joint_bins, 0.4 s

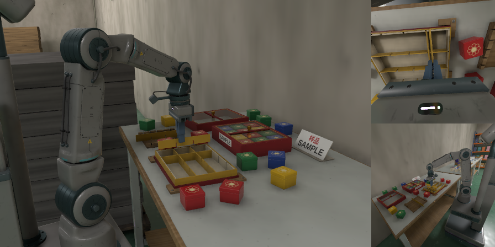R joints -14 3 8 109 0 67 32, 428 150 84, 1 1 -100, 17 99 1, 2. Torso joints 278. Base. Camera -89 -847 453, 46 85 -27, 88 -48 -3

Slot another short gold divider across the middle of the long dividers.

144 118 113 145 128 121 100 0 128 128 128 128
